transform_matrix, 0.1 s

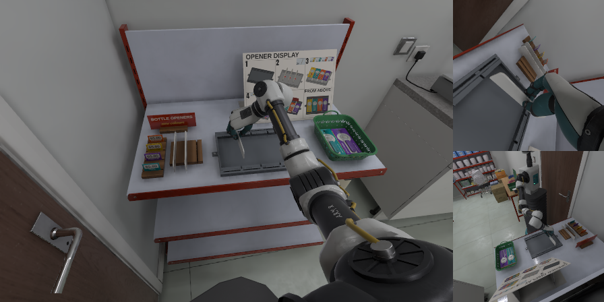R 577 -386 934, 30 -9 -95, 33 94 1, 0, tips 15 41 124, 24 55 125, 7 55 125, -10 42 56, -22 42 51. Base. Head -29 45. Camera 73 -45 1480, 60 -35 -72, -49 -87 1
matrix: -0.896 0.331 0.296 0.577 0.319 0.944 -0.090 -0.386 -0.310 0.013 -0.951 0.934; gripper: 0.000; thumb: 0.015 0.041 0.124; index: 0.024 0.055 0.125; middle: 0.007 0.055 0.125; ring: -0.010 0.042 0.056; little: -0.022 0.042 0.051
base: 0.000 0.000 0.000
head: -0.514 0.785

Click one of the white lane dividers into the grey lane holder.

matrix: -0.889 0.338 0.309 0.548 0.330 0.941 -0.080 -0.446 -0.317 0.031 -0.948 0.928; thumb: 0.017 0.061 0.116; index: 0.022 0.045 0.121; middle: 0.006 0.046 0.120; ring: -0.011 0.043 0.055; little: -0.021 0.041 0.051
